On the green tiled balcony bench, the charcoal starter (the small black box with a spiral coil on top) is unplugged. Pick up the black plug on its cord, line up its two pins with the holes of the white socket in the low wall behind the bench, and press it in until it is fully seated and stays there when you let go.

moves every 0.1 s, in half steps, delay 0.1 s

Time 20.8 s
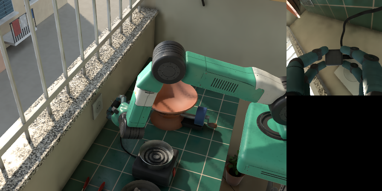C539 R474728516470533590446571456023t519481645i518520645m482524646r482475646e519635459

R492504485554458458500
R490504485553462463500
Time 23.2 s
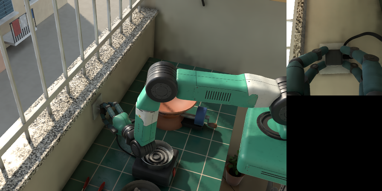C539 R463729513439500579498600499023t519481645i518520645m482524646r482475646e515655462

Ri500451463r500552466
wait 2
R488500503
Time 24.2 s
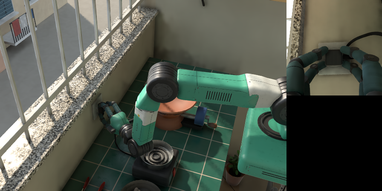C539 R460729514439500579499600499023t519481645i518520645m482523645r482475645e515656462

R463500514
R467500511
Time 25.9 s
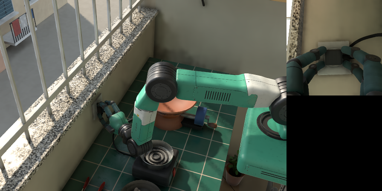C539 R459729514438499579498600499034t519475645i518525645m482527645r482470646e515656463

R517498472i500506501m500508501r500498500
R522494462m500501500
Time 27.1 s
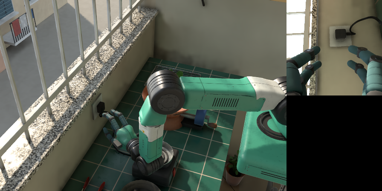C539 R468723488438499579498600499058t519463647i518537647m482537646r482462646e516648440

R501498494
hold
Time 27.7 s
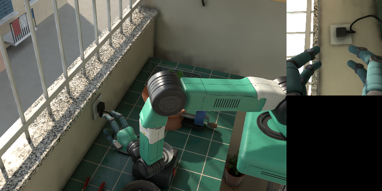C539 R469722486438499579498600499058t519463647i518537647m482537646r482462646e516648438

hold
hold
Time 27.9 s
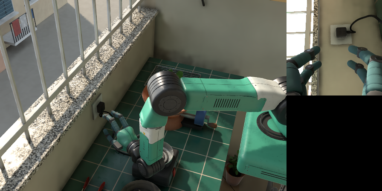C539 R469722486438499579498600499058t519463647i518537647m482537646r482462646e516648438

hold
hold
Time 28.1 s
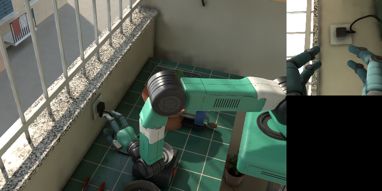C539 R469722486438499579498600499058t519463647i518537647m482537646r482462646e516648438

done
